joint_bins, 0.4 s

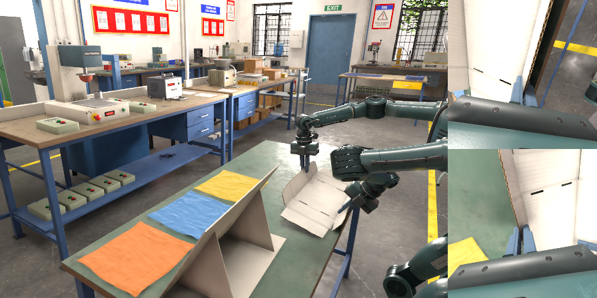R joints 89 9 -106 49 -75 83 -51, 572 -84 95, -13 1 -99, -99 1 13, 7. L joints 80 22 -121 124 29 -84 29, 373 64 25, 57 0 -82, -82 1 -57, 2. Torso joints 402. Base. Camera 214 1141 621, 50 -80 -33, -84 -54 1

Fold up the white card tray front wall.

139 148 110 186 113 93 165 11 141 138 146 110 199 162 84 1 128 128 128 128
